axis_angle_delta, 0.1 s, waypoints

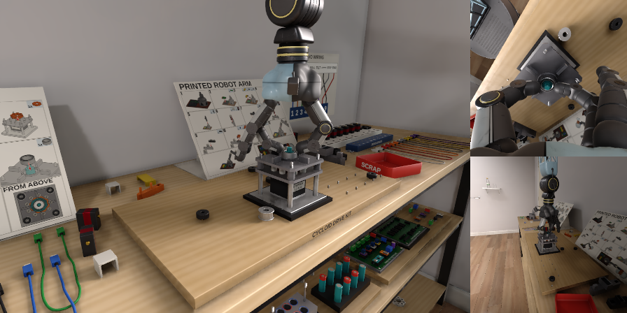R 494 314 132, 0 0 -100, 71 70 0, 24, tips 0 -27 159, 30 97 176, 0 20 161, -30 95 176. Camera 73 726 293, 80 -53 -29, -55 -83 -1

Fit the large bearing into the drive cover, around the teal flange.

position: -0.1 0.1 0.1; rotation: 0.88 0.24 -0.41 0.4; gripper: 2.7; thumb: 0.0 -0.2 0.0; index: 0.0 0.1 0.0; middle: 0.0 0.1 0.0; ring: 0.0 0.0 0.0
